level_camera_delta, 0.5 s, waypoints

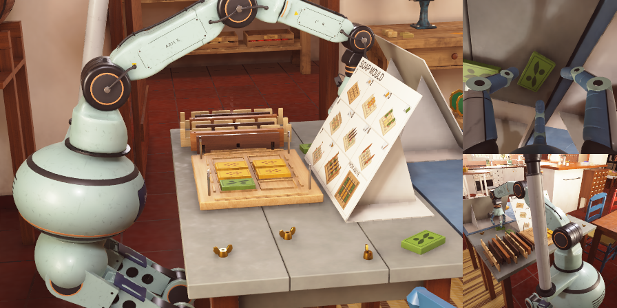R 324 576 1952, 0 100 1, 99 0 -10, 77, tips 0 -47 147, 41 23 146, -40 23 147. Base. Camera 622, -1 31 95, 100 3 0

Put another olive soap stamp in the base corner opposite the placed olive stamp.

R500524500500500500501t500499500i501500500m500500500 B500500500
